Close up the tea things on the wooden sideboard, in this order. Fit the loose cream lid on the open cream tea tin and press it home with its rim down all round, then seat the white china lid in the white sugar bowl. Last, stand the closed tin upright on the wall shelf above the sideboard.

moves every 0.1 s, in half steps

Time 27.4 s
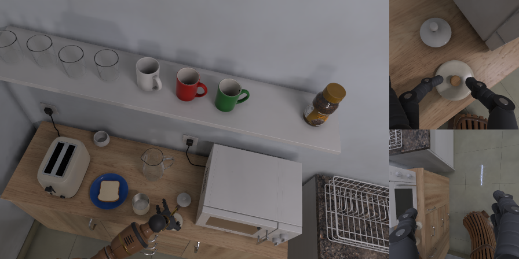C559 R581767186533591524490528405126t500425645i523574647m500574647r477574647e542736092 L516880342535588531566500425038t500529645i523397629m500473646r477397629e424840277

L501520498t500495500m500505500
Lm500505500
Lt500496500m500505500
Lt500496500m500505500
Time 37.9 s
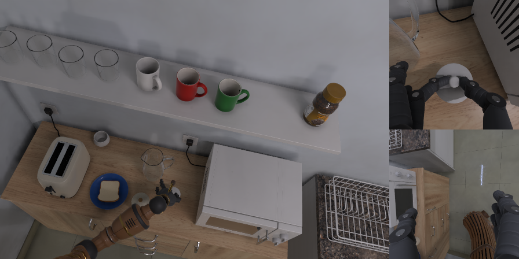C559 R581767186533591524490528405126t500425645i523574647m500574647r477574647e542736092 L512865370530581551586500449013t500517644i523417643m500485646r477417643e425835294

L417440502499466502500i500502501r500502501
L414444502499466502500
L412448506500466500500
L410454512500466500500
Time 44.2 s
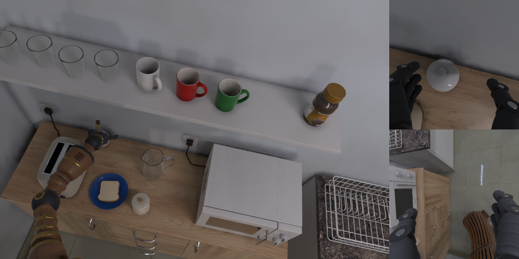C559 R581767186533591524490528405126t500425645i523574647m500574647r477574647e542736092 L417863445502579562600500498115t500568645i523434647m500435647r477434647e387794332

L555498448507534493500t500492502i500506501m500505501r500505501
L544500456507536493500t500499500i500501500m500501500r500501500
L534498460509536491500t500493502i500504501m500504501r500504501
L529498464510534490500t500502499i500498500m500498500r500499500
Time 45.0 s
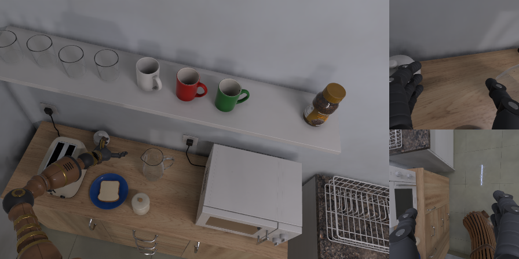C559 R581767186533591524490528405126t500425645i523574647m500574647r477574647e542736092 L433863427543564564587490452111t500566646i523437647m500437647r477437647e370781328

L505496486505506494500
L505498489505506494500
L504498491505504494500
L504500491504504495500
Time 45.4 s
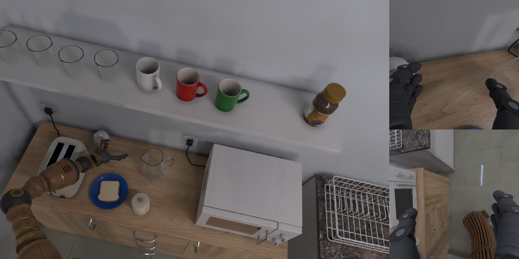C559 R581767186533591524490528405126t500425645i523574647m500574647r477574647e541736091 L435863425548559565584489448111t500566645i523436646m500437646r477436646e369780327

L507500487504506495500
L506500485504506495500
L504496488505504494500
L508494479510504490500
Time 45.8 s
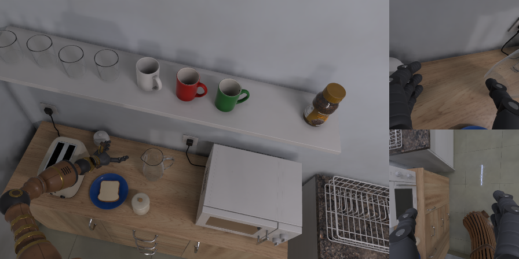C559 R581767186533591524490528405126t500425645i523574647m500574647r477574647e542736092 L436862423554555564582486444111t500566645i523436646m500436646r477436646e368779327

L514492461518504486500
L519490447522504484500
L520488438521502485500
L522486435519498487500
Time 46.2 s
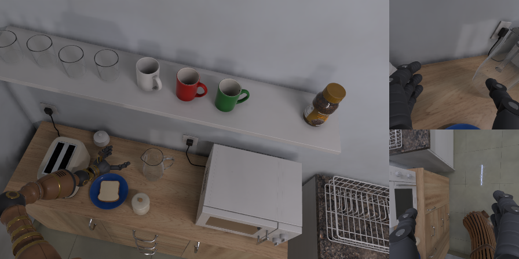C559 R581767186533591524490528405126t500425645i523574647m500574647r477574647e542736092 L440860412561539569578486440111t500566645i523436646m500436646r477436646e365778324

L522486435519496491500
L522486432516494495500
L523484428514490498500
L523482423513488499500
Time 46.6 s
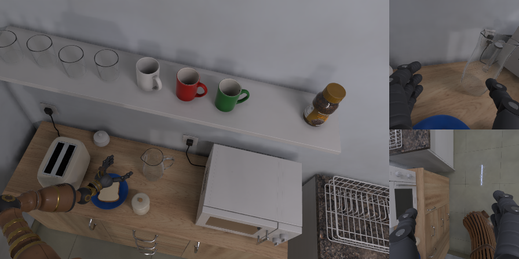C559 R581767186533591524490528405126t500425645i523574647m500574647r477574647e542736092 L444857399559528576580489442111t500566645i523436646m500436646r477436646e361778321

L524482416512488501500
L524484409510488503500
L526486403508490503500
L528492400506494502500
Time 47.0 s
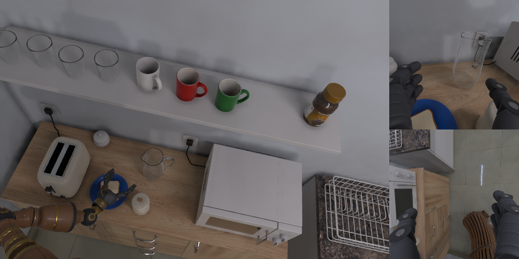C559 R581767186533591524490528405126t500425645i523574647m500574647r477574647e542736092 L450853377550523584586495450111t500566645i523436646m500436646r477436646e356787309

L529500398506498502500
L527508401504500501500
L525520407503500502500
L522536415
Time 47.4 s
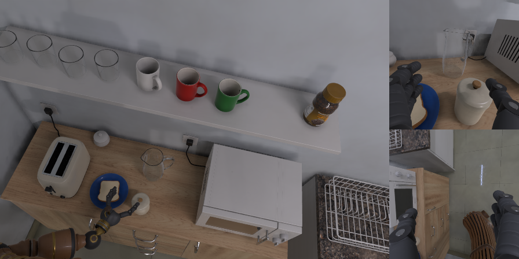C559 R581767186533591524490528405126t500425645i523574647m500574647r477574647e542736092 L456855355547520586588499452111t500566645i523436646m500436646r477436646e355807280

L522552422499500502500
L524566436495500504500
L527576463495498504500
L527574490496498502500
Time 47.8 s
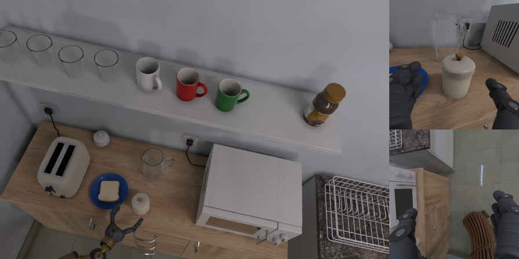C559 R581767185533591524490528405126t500425645i523574647m500574647r477574647e542736092 L462869342545523586589500454112t500566645i523436646m500436646r477436646e367821254

L519554508496498502500
L510532517
L503516512500500500500
hold
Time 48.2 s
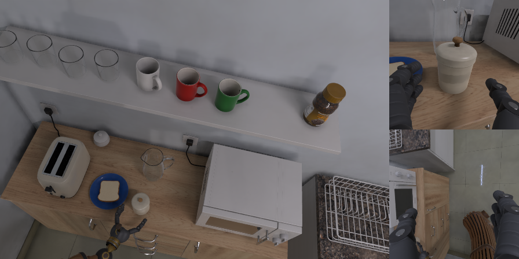C559 R581767186533591524490528405126t500425645i523574647m500574647r477574647e541736091 L465877344544524587589500455112t500566645i523436646m500436646r477436646e373825253

hold
hold
L503504507t500495499i500506500m500505500r500506500
L507508517
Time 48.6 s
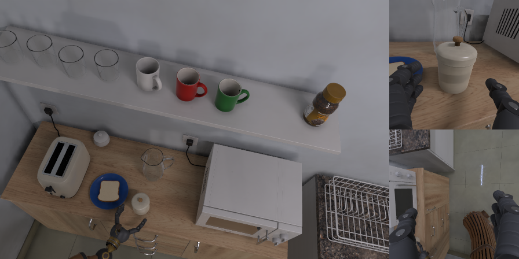C559 R581767185533591524490528405126t500425645i523574647m500574647r477574647e541736091 L465877344544524587589500455110t500565645i523437646m500437646r477437646e374826254

L513514529i500506500m500505500r500506500
L519520538t500497500i500506500m500505500r500506500
L522518541i500506500m500506500r500506500
L522514541t500498500i500506500m500506500r500506500
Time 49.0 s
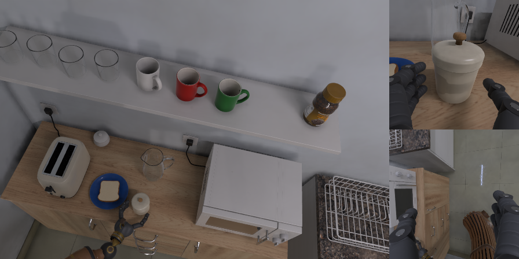C559 R581767186533591524490528405126t500425645i523574647m500574647r477574647e542736092 L469881352544524587589500455099t500560645i523445646m500444646r477445646e379829260

L515510533t500496500i500506500m500506500r500506500
L511504523t500496500i500506500m500506500r500506500
L505500511t500495500i500506500m500506500r500506500
Lt500495500i500506500m500506500r500506500
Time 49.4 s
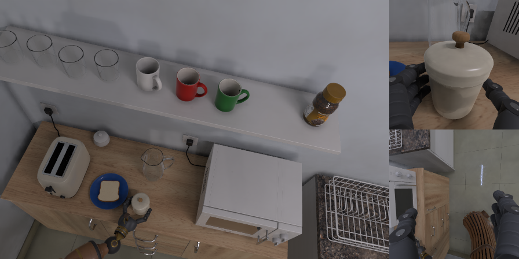C559 R581767186533591524490528405126t500425645i523574647m500574647r477574647e542736092 L471882358544524587589500455088t500557645i523452646m500451646r477452646e382831264

Lt500495500i500506500m500506500r500506500
Lt500495500i500505500m500506500r500506500
Lt500499500i500500501m500505500r500500501
Lt500494500i500502500m500502500r500502500
Lt500485500i500507500m500506500r500507500
Lt500476499i500512499m500510500r500512499
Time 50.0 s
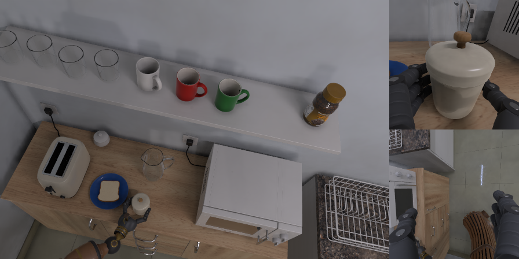C559 R581767186533591524490528405126t500425645i523574647m500574647r477574647e542736092 L471882358544524587589500455080t500553645i523456647m500456646r477456647e382831264

L500500500t500475498i500513499m500512499r500513499
Lt500474498i500515499m500514499r500515499
L500498500t500474498
L500488500500506500500
L499472502500512500500m500514499
L503454502500520500500
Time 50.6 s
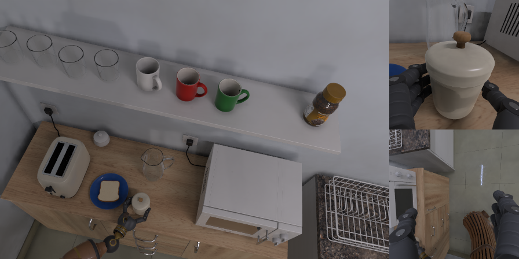C559 R581767186533591524490528405126t500425645i523574647m500574647r477574647e542736092 L472880358547524585587500451078t500552645i523456647m500456646r477456647e378829266

L510442503500528500500
L522438504501534498500
L531438505501538498500
L535440506501538498500
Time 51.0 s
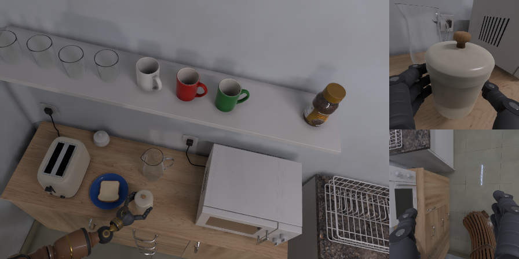C559 R581767186533591524490528405126t500425645i523574647m500574647r477574647e542736092 L476867358567524570572500431078t500552645i523456647m500456646r477456647e367819281

L538440505501538498500
L544438504500538500500
L548434505500538500500
L551430508500536500500
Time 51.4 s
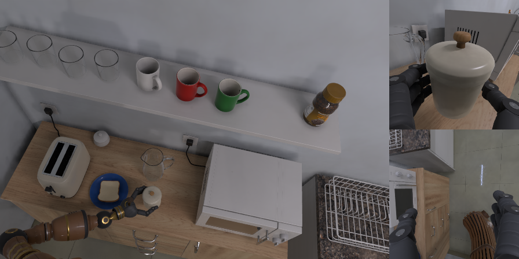C559 R581767186533591524490528405126t500425645i523574647m500574647r477574647e542736092 L486853359585523548549500413078t500552645i523456647m500456646r477456647e364806301

L553426506500532500500
L551426505500528500500
L548428502500524500500
L543428502500520500500
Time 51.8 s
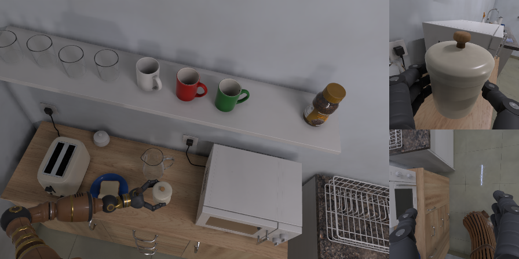C559 R581767186533591524490528405126t500425645i523574647m500574647r477574647e542736092 L498837360593524528529500404078t500552645i523456647m500456646r477456647e367794317

L539428501501516498500
L538430503501512498500
L536432501501510498500
L527448500500508500500
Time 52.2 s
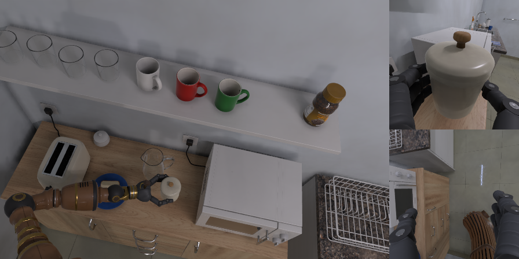C559 R581767186533591524490528405126t500425645i523574647m500574647r477574647e542736092 L505824360595524520520500402078t500552645i523456647m500456646r477456647e371785326

L517464497
L511472498
L511474498501498498500
L511474498
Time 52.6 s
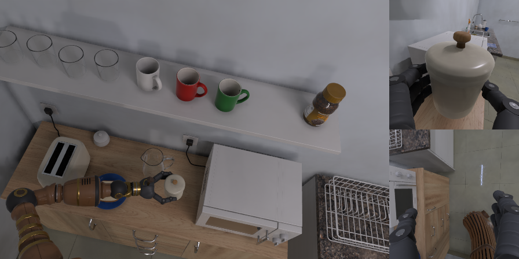C559 R581767186533591524490528405126t500425645i523574647m500574647r477574647e542736092 L509816360596523516516500401078t500552645i523456647m500456646r477456647e373783329

L511472498500498500500
L520456497
L528438498500496503500
L533424499500492503500
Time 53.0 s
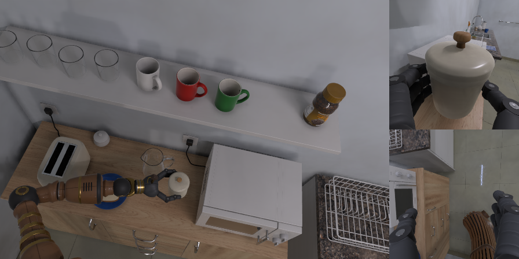C559 R581767186533591524490528405126t500425645i523574647m500574647r477574647e542736092 L514806360596524517517500402078t500552645i523456647m500456646r477456647e375781331

L534416497500488503500
L532416496499484502500
L530422497500482500500
L527428497501482498500
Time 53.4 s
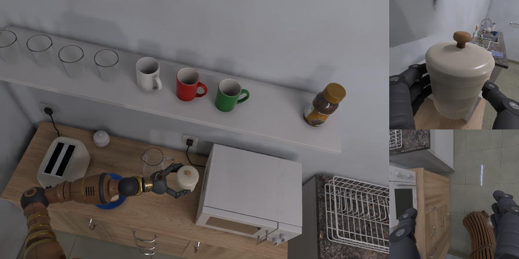C559 R581767186533591524490528405126t500425645i523574647m500574647r477574647e541736091 L521789360593526528528500404078t500552645i523456647m500456646r477456647e384790332

L525432496501482496500
L528434496501482496500
L530432497501482498500
L530426497500484500500
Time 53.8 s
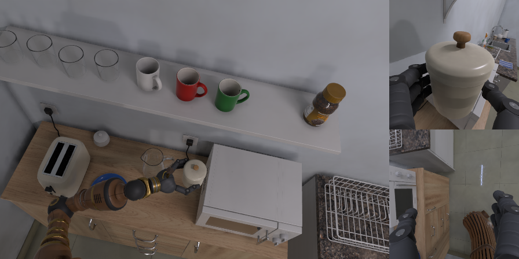C559 R581767186533591524490528405126t500425645i523574647m500574647r477574647e541736091 L527774360588524540541500409078t500552645i523456647m500456646r477456647e405808329

L532420496500486500500
L535414496500486500500
L537408497500486500500
L538402495500488500500
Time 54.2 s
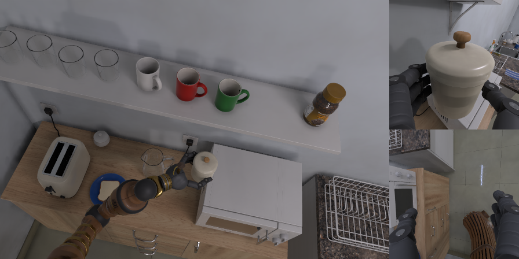C559 R581767186533591524490528405126t500425645i523574647m500574647r477574647e542736091 L535755360584524549551500414078t500552645i523456647m500456646r477456647e440813325

L538400495500490500500
L540402497500490500500
L538402498500490500500
L538402498501492498500
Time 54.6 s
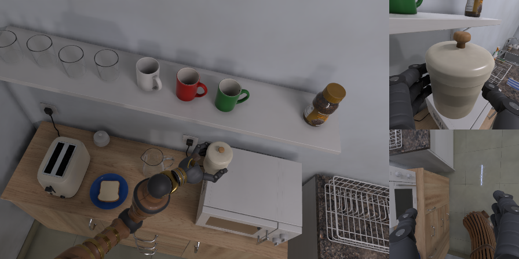C559 R581767186533591524490528405126t500425645i523574647m500574647r477574647e541736091 L544733359580525555557500418078t500552645i523456647m500456646r477456647e472801319

L537404500501494498500
L539404501500494500500
L539404501
L539408501501496498500
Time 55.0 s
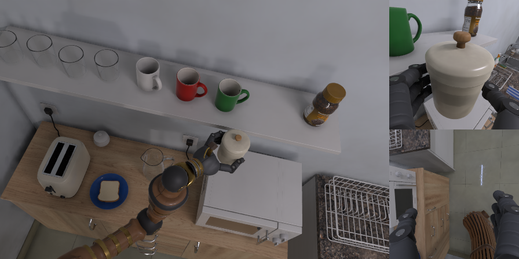C559 R581767186533591524490528405126t500425645i523574647m500574647r477574647e542736092 L553712360577525558560500420078t500552645i523456647m500456646r477456647e490781315

L535416503
L529430504
L519452504
L510472503
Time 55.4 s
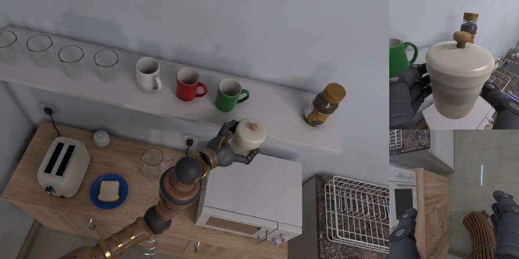C559 R582767186533591524490528405126t500425645i523574647m500574647r477574647e542736092 L560697360577525559561500421078t500552645i523456647m500456646r477456647e496766313

hold
hold
L498498499
hold
hold
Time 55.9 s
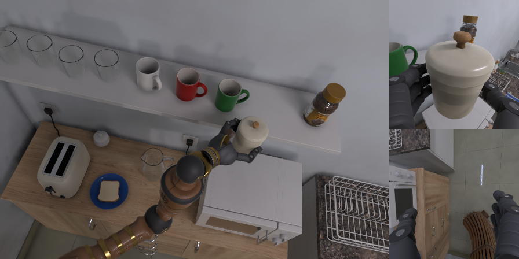C559 R581767186533591524490528405126t500425645i523574647m500574647r477574647e542736092 L560696361577524559561500421078t500552645i523456647m500456646r477456647e496764313

hold
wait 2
L507498507
L517498517
L534498532
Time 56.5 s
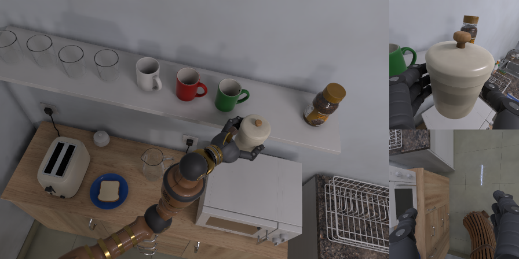C559 R581767186533591524490528405126t500425645i523574647m500574647r477574647e542736092 L563696363577524559561500421078t500552645i523456647m500456646r477456647e496764313

L547500544
L554502551
L556502553
L556500553
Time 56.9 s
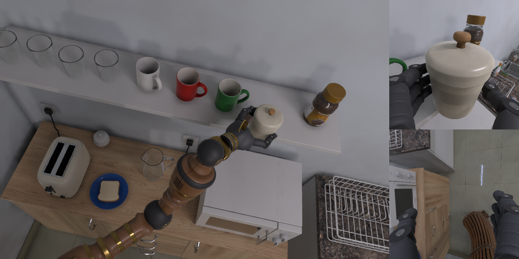C559 R581767186533591524490528405126t500425645i523574647m500574647r477574647e542736091 L576697375577525559561500421078t500552645i523456647m500456646r477456647e496757315

L557498551
L557500551
L554502551501502498500
L546508543
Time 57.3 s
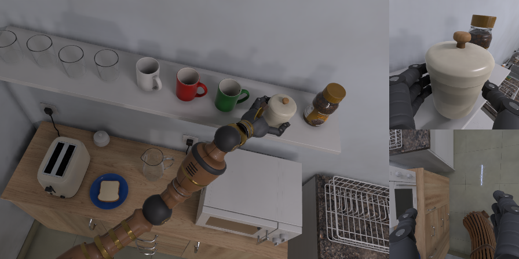C559 R581767186533591524490528405126t500425645i523574647m500574647r477574647e542736092 L588698387577524559561500420078t500552645i523456647m500456646r477456647e495745316

L535516533
L519520518
L505518506
L500514500
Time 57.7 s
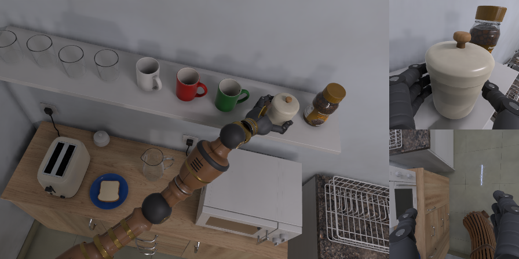C559 R581767186533591524490528405126t500425645i523574647m500574647r477574647e542736092 L592702391577524559560500420078t500552645i523456647m500456646r477456647e495742316

L498510499
L498508499
L498508499499500502500
hold
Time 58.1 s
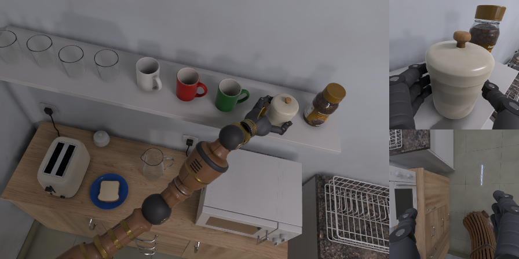C559 R581767185533591524490528405126t500425645i523574647m500574647r477574647e542736092 L592702390578523559560500420078t500552645i523456647m500456646r477456647e495744316

hold
L502504501t500480499i500511499m500511499r500511499
L502500501t500493500i500504500m500504500r500504500
Lt500501500i500499500m500499500r500499500
Lt500502500i500498500m500498500r500498500
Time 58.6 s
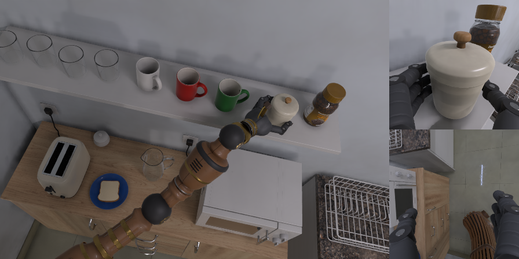C559 R581767186533591524490528405126t500425645i523574647m500574647r477574647e542736092 L592702390577524559560500420081t500554644i523455647m500455646r477455647e495743316

Lt500503500i500497500m500496500r500497500
L498500499t500504500i500496500m500496500r500496500
L492500494t500511500i500487500m500487500r500487500
L481498486t500507500
L464496474t500503500
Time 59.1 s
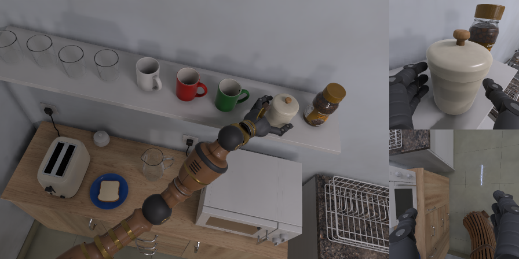C559 R581767186533591524490528405126t500425645i523574647m500574647r477574647e542736092 L590702389577524559560500420099t500562645i523445647m500444647r477444647e495746316

L450496464
L438496450
L430496437
L428496428
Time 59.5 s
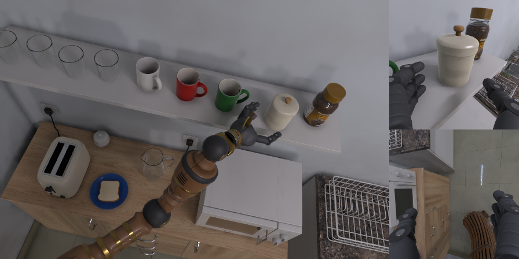C559 R581767186533591524490528405126t500425645i523574647m500574647r477574647e542736091 L577702378577524559560500420101t500560645i523442647m500441647r477441647e495760316

L432496426
L442496431
L450498439
L463498456
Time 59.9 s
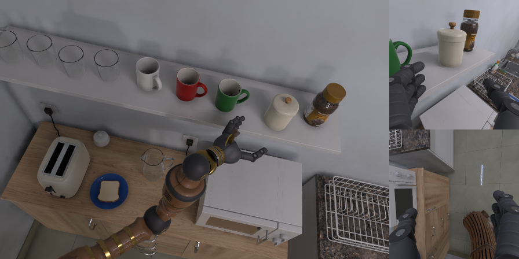C559 R581767186533591524490528405126t500425645i523574647m500574647r477574647e541736091 L564701363577523559560500420102t500561645i523442647m500441647r477441647e496769313

L477498474
L489498487
hold
hold
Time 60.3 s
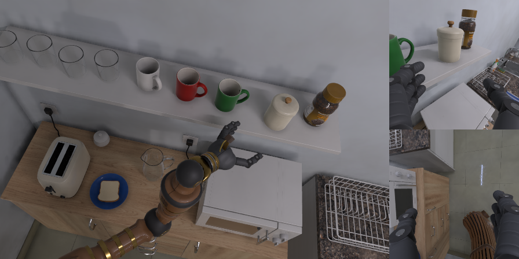C559 R581767186533591524490528405126t500425645i523574647m500574647r477574647e541736091 L561701359577524559560500420102t500561645i523442647m500441647r477441647e496770312

hold
hold
hold
hold
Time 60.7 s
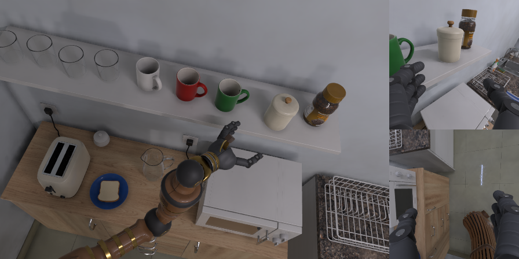C559 R581767186533591524490528405126t500425645i523574647m500574647r477574647e541736091 L561701359577524559560500420102t500561645i523442647m500441647r477441647e496770312

hold
hold
